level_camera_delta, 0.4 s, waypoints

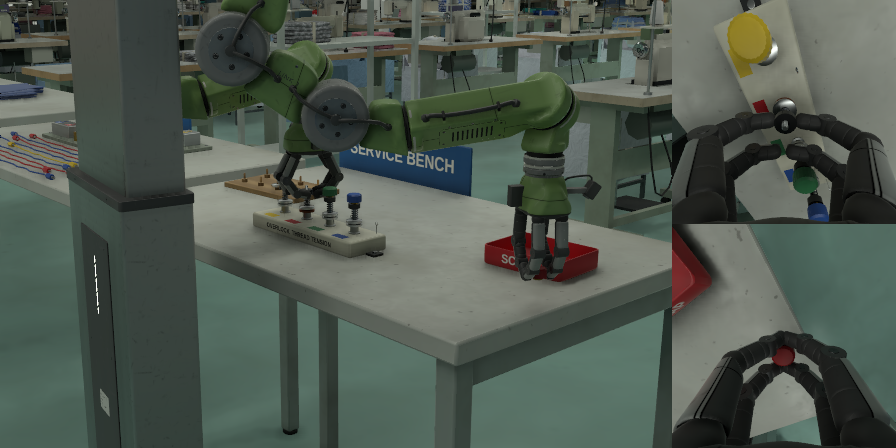R 304 438 1388, 0 100 0, 23 0 -97, 0, tips 19 -3 146, 18 4 146, -18 2 146, -18 -4 146. L -53 419 1792, 0 100 0, 94 0 34, 17, tips 18 18 131, 18 -15 131, -18 -10 128, -18 10 128. Base. Camera 1313, 0 25 97, 100 0 0

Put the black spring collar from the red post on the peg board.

R500500500t499506497i500491496m500492496r500509496 L502472501500500500485t500497498i500505498m500500500r500500500 B500500500
